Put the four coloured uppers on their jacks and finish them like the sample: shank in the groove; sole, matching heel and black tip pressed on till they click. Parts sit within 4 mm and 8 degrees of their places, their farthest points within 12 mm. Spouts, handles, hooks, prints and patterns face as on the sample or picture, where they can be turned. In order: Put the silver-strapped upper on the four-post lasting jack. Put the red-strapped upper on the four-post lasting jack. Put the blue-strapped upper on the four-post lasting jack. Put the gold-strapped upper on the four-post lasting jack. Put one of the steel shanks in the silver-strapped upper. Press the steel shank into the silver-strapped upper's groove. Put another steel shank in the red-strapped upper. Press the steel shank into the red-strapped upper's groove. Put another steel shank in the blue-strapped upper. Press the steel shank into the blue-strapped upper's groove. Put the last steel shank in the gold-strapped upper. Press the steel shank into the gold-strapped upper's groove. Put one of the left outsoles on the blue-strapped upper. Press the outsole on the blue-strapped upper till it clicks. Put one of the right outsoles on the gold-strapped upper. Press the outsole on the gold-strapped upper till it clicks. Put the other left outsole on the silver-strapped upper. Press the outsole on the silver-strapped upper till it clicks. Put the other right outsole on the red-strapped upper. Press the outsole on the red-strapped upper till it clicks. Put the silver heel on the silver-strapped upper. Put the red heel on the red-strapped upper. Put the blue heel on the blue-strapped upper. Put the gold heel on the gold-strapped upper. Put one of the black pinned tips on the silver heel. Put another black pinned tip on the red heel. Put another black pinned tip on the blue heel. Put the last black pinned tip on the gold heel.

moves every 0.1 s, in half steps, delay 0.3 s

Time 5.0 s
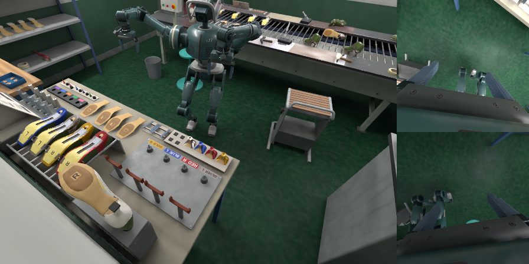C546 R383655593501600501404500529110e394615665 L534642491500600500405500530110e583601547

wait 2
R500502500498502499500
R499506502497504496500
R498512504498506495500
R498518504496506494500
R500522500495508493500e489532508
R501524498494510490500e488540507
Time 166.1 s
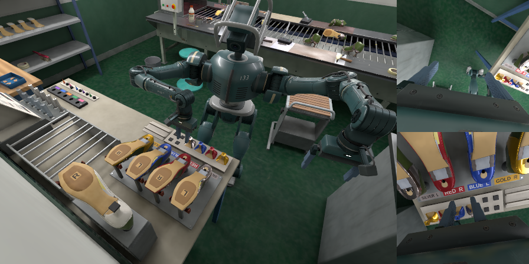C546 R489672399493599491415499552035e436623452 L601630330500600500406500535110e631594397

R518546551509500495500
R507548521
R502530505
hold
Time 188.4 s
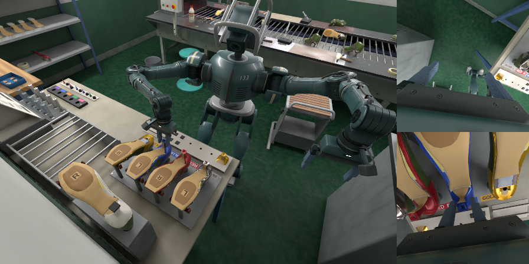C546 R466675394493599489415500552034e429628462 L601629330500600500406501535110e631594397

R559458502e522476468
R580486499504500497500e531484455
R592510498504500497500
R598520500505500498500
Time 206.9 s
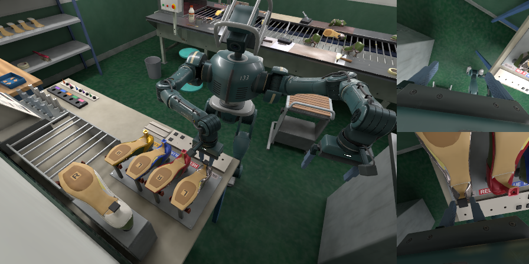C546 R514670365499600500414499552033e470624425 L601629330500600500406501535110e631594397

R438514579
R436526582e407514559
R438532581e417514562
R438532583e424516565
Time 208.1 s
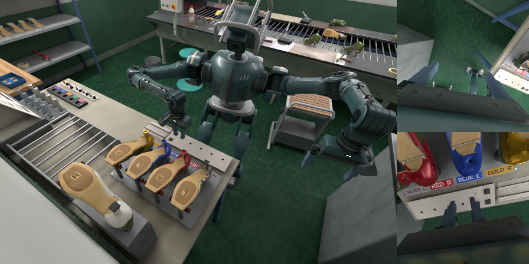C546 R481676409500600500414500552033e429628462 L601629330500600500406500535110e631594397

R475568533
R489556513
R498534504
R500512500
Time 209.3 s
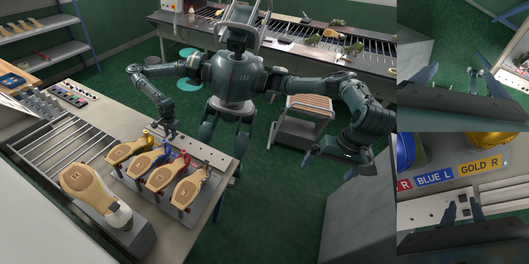C546 R469699426500600501414500552033e421637483 L601629330500600500406500535110e631594397

R498510499
hold
hold
hold
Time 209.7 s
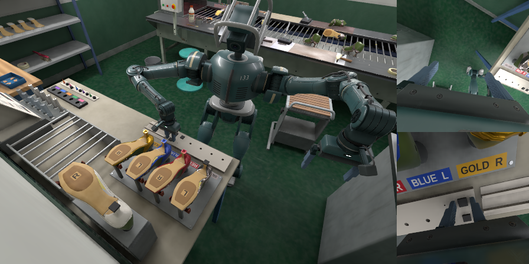C546 R469704426500600501414500552033e421638483 L601629330500600500406500535110e631594397

R500500500500500500468
hold
hold
hold
hold
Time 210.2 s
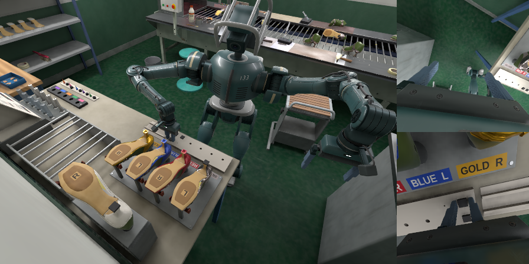C546 R469704426500600501414500552023e421639483 L601629330500600500406500535110e631594397

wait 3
R500486500
R501470498
R503446493
R508428484
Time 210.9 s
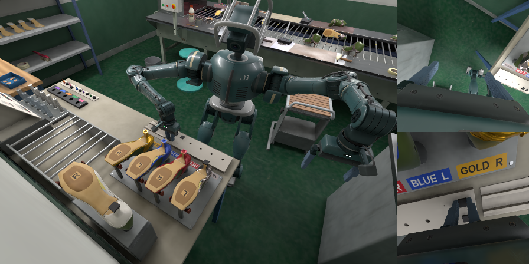C546 R469703426500600501414500551020e421639483 L601629330500600500406500535110e631594397

R519424460
R530428439e522470426
R536434426e528468418
R537438423e535468419
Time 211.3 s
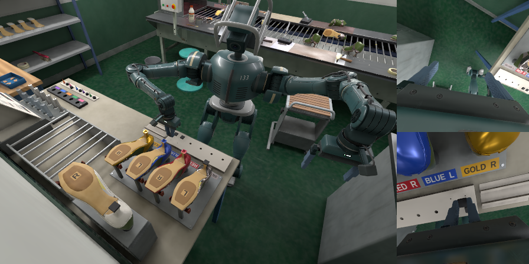C546 R470691423500600501414500552020e422635482 L601629330500600500406501535110e631594397

R537440423
R537440423
R537440423
R537440423
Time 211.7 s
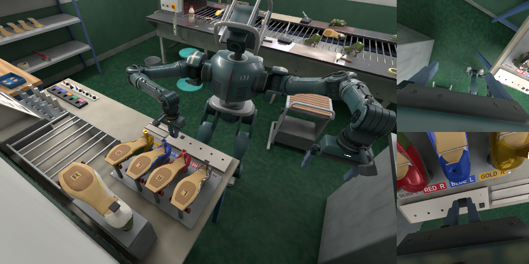C546 R478676406500600501414499552020e427629465 L601629330501600500406501535110e631594397

R538442421
R537450424
R525490448
R512526475
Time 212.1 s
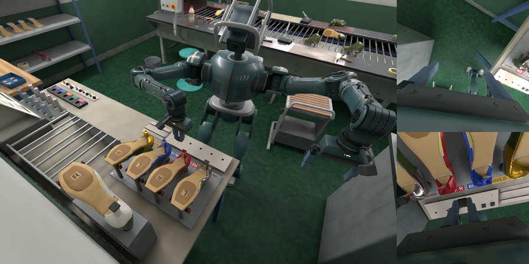C546 R486663389500600501414499552020e438622449 L601629330501600500406501535110e631594397

R502530492
R499512497500500500500
R500502500
hold
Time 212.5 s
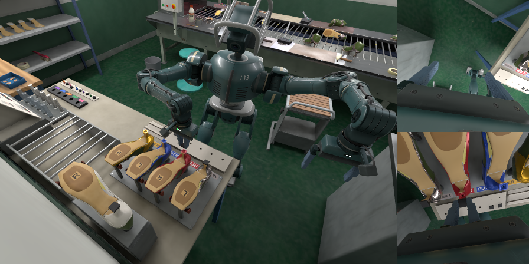C546 R490662380499600501414499552020e448620440 L601629330501600500406501535110e631594397

R500502500
R500512500
R501522498
R499522497e496504503
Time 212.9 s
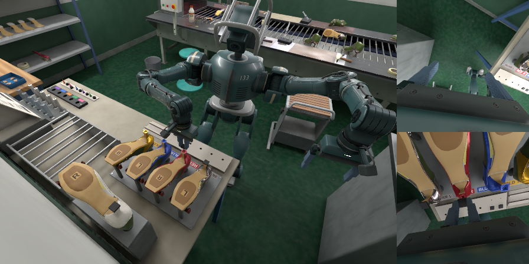C546 R490663380499600501414499552020e448621439 L601629330500600500406500535110e631594397

R498518499
R500518500
R500522500
R500518500
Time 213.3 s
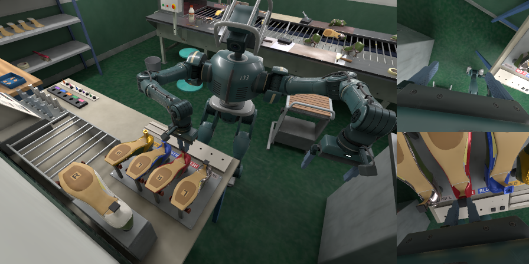C546 R490667379499600501414499552020e447622439 L601629330500600500406501535110e631594397

hold
R500512500
hold
R500514500
R500520500
R499528502
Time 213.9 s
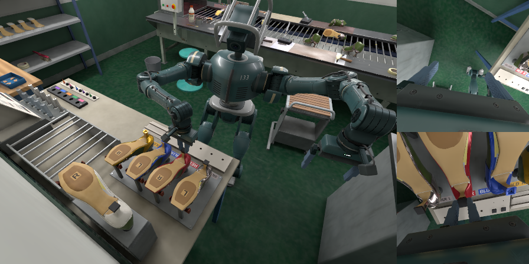C546 R490669379499600501414499552021e447623440 L601629330500600500406500535110e631594397

R499536502
R499540502
R499534502
hold
hold
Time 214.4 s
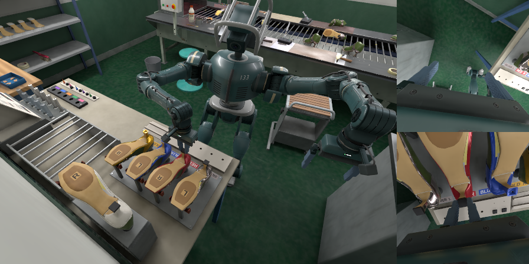C546 R490670379499600500414500552021e446624440 L601629330500600500406500535110e631594397

R499518502504500500512
R499504502
R500500500
R502490501
R502496501
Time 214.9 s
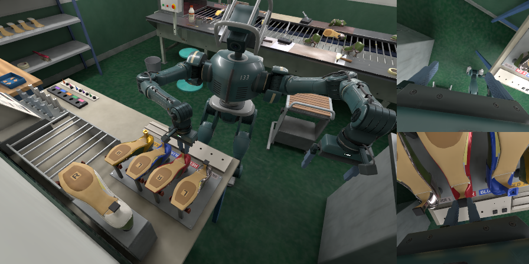C546 R490670379499600500414499552023e447624440 L601629330500600500406500535110e631594397

hold
hold
hold
R500474504
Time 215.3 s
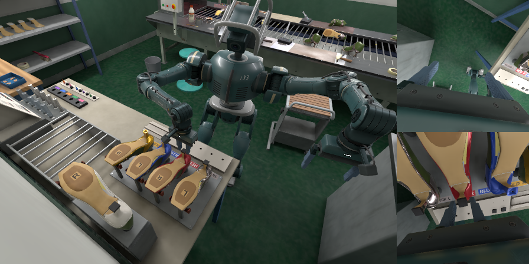C546 R490670380499600502414499552033e447624440 L601629330500600500406500535110e631594397

R498452514
R493472546
R489510577e453500546
R488536590
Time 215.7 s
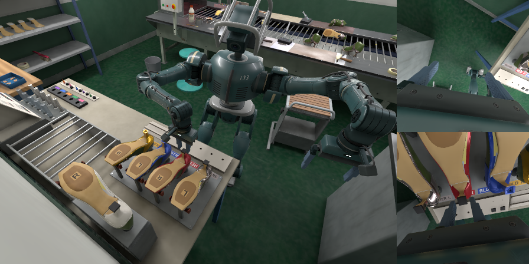C546 R490666380500600502414499552033e447623440 L601629330500600500406500535110e631594397

R490546590
R490550590500500500500
R489552592
R489550592
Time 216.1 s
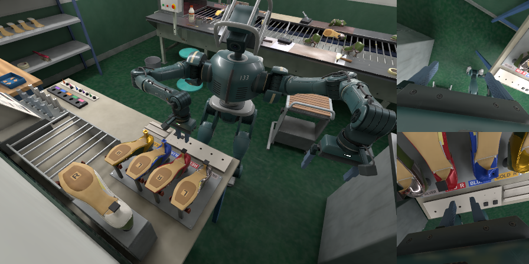C546 R488669396499600501414499552033e438623448 L601629330500600500406500535110e631594397

R488552590
R490556586e470522563
R490558575500500500500e477520558
R494558548e484524537
